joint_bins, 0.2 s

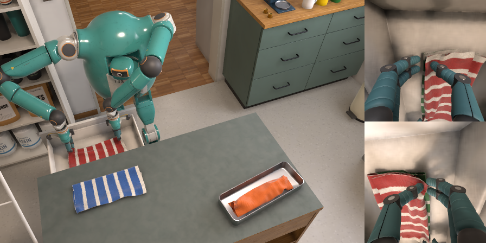R joints 31 87 -60 126 62 -60 -125, 269 -368 757, 1 0 -100, -100 2 -1, 5, tips 0 -11 144, 12 10 145, -12 10 145. L joints 109 -1 -116 92 -87 45 111, 270 -118 756, 1 1 -100, 100 -2 1, 20, tips 0 19 145, 12 -18 147, -12 -18 147. Torso joints 481. Base. Camera 1396 -152 2101, -62 22 -76, 34 94 -1

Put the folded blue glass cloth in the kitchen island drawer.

128 128 128 128 128 128 128 14 128 127 128 128 129 129 128 129 129 128 128 128 128 128 128 128 41 128 128 128 128 128 128 128 128 128 128 128 128 128
